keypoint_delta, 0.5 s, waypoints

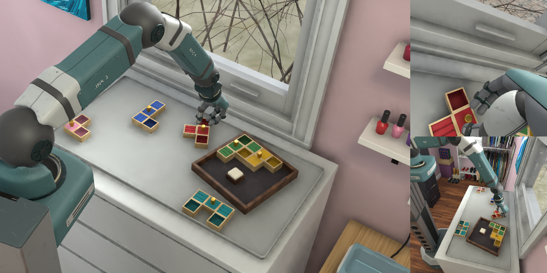R 70 1152 1291, -36 93 0, 83 32 45, 24, tips 15 27 124, 24 66 125, 6 66 125. Base. Camera 1222, 4 69 73, 100 -6 0

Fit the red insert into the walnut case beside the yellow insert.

R474498540560502415537505452t500500500i500500500m501500500 B500500500
